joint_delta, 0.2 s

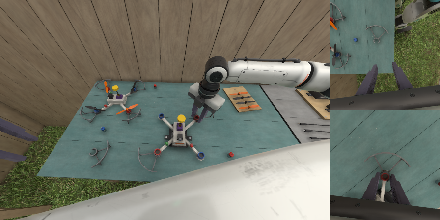R joints 82 56 -91 119 82 -86 126, 390 -235 62, 0 -2 -100, -89 -46 1, 32. L joints 88 81 -71 126 100 -104 -52, 331 350 200, 0 0 -100, -99 14 0, 45. Torso joints 354. Base. Camera 142 -17 514, 58 -14 -80, -23 -97 0

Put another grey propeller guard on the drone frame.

R494499497498493505500490 B500500500
